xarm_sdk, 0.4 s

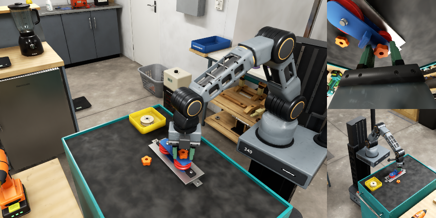R 536 -115 72, 1 0 -100, -66 75 -1, 40. Base. Camera 975 249 598, -59 -61 -54, -72 69 0
arm.set_servo_cartesian([536.3, -114.8, 71.6, -179.6, 0.1, -138.4])
arm.set_gripper_position(362)
base.move(0.0, 0.0, 0.0)

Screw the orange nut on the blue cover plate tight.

arm.set_servo_cartesian([536.5, -115.2, 71.2, -179.9, -0.3, -86.6])
